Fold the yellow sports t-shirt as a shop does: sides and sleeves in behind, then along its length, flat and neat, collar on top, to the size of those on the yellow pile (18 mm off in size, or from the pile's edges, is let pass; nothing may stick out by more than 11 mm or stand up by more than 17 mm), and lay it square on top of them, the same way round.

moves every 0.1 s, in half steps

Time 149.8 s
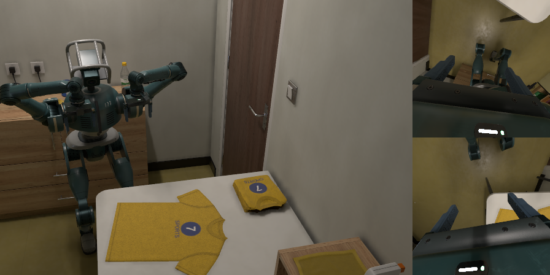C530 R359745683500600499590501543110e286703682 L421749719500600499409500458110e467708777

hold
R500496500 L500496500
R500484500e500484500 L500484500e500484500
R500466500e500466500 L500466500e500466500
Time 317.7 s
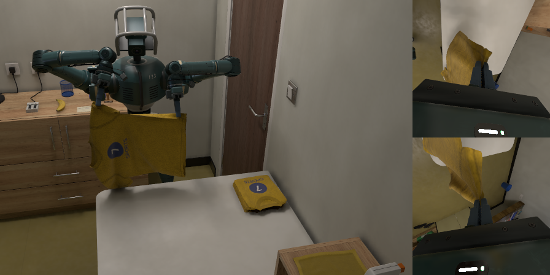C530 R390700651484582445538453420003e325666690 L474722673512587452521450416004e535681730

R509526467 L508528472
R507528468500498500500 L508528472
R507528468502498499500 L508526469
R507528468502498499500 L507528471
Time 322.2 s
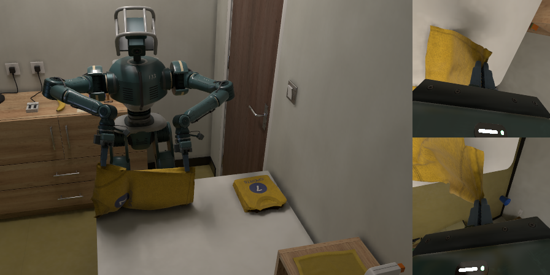C530 R402742604494585447543455422003e340688669 L485764629512587452521450416004e528704711

hold
hold
hold
hold
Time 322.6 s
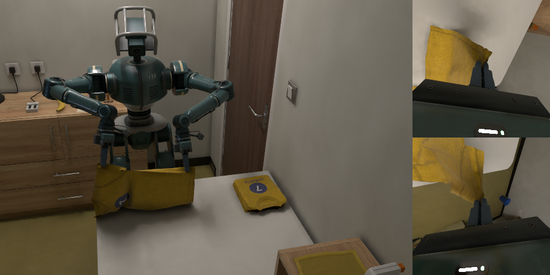C530 R402742604494585447543455422003e340688669 L485764629512587452521450416004e528704711

hold
hold
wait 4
R498500501 L500500503 B501500500
R498500504 L498500504 B502500500
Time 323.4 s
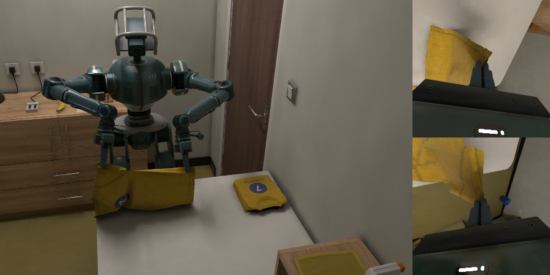C530 R402742604494585447543455422003e340688669 L485764630512587452521450416004e528704711

R497500505 L497500505 B503501500
R496500508 L496500508 B505501500
R496500511 L498500513 B506501500
R495500512 L498500513 B507501500
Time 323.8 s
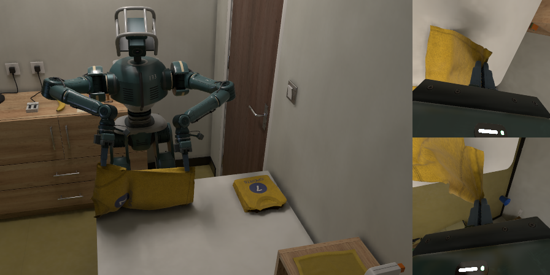C530 R402742604494585447543454422003e339688668 L485764630512587451521450416004e529704710

R492500515 L494500515 B508501500
R493500519 L494500518 B510501500
R493500519 L491502521e505492506 B511501500
R491500521 L491502521 B512502500
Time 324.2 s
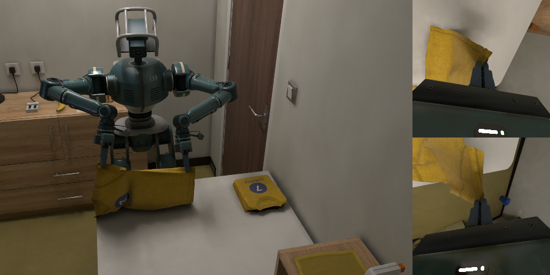C530 R402742604494585447543454422003e338688665 L485764630512587451521450416004e532704707

R491500523 L491500523 B513502500
R491500526 L491500526 B514502500
R491500526e485492510 L491500526 B515502500
R489500527e483492511 L489500527 B515502500
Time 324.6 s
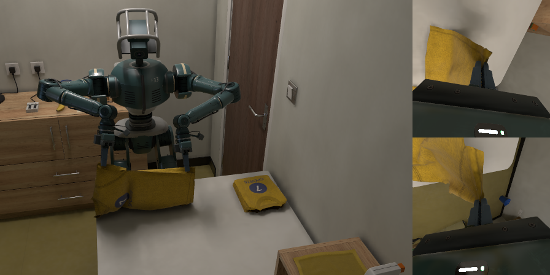C530 R402742604494585447543454422003e337687662 L485764629512587451521450416004e535703703

R488500529e483494511 L489500530 B516502500
R488500529 L489500530 B516503500
R489500530 L486500530 B517503500
R489500530 L489500530 B516502500
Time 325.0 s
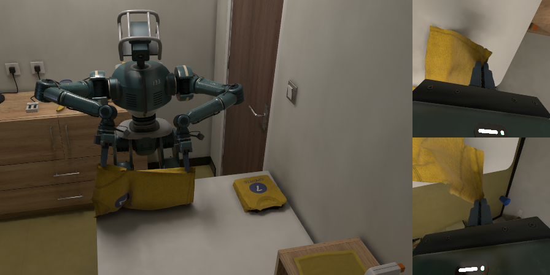C530 R402743604494585447543454422003e336686658 L485764629512587452521450416004e539703698

R487498532 L487500532 B517502500
R487500532 L487500532 B517502499
R489500530 L489500530 B517503499
R489500530 L489500530 B517503500
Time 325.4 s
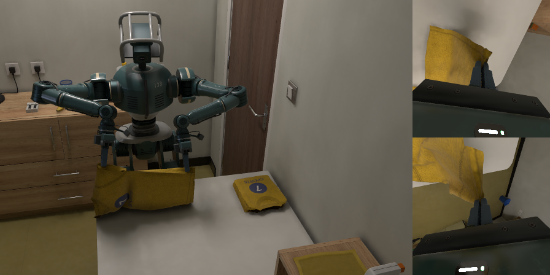C530 R402742603494585447543454422003e334686653 L485764629512587451521450416004e543702692

R489500530 L489500530 B516502500
R489500530 L489500530e498490501 B516502500
R488500526 L488500526e501492502 B515502500
R489500527 L489500527e501496502 B515502500
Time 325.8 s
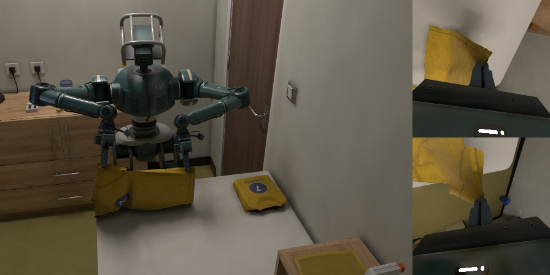C530 R402742603494585447543454422003e333686649 L485764629512587451521450416004e546701686

R491500526 L489500527 B514502500
R491500523 L491500523 B513502500
R490500522 L492500522 B512502500
R491500521 L492500522 B512502500
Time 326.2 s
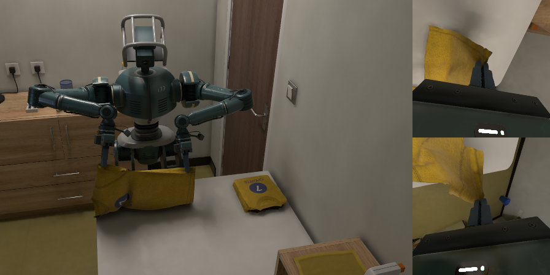C530 R403742603494585447543454422003e333687646 L485764629512587451521450416004e548701681

R494500518 L493500519 B510502500
R494500515 L493500516 B509501500
R494498515 L493500514 B508501500
R495500512 L495500512 B506501500
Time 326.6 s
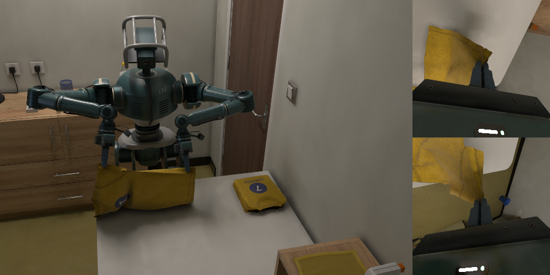C530 R403742603494585447543454422003e332687643 L486764629512587452521450416004e549701677

R495500510 L498500510 B505501500
R496500508 L498500507 B504500500
L498500504
hold
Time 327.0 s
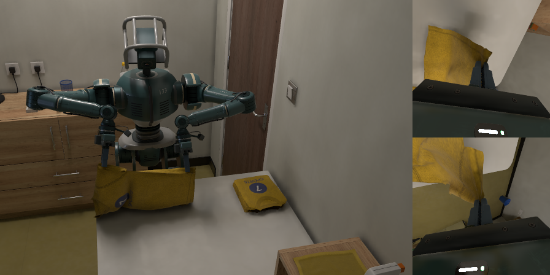C530 R403742603494585447543454422003e332687642 L485764629512587452521450416004e550701675

hold
hold
hold
hold
